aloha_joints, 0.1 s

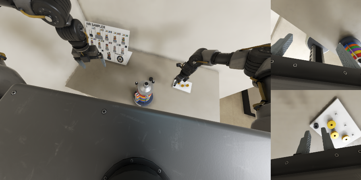R joints 82 26 -123 81 -53 -1 -81, 537 -265 72, -1 0 -100, 73 -68 0, 27. L joints 116 49 -119 133 -72 6 7, 400 320 317, 0 0 -100, 29 -96 0, 110. Torso joints 880. Base. Camera 108 12 752, 39 8 -92, 20 -98 0
[2.028, 0.863, -2.082, 2.321, -1.260, 0.109, 0.128, 1.00, 1.430, 0.459, -2.148, 1.411, -0.926, -0.025, -1.416, 0.24, 0.880, 0.000, 0.000, 0.000]

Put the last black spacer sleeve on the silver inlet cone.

[2.028, 0.863, -2.082, 2.320, -1.260, 0.110, 0.127, 1.00, 1.412, 0.455, -2.152, 1.394, -0.913, -0.029, -1.425, 0.24, 0.880, 0.000, 0.000, 0.000]
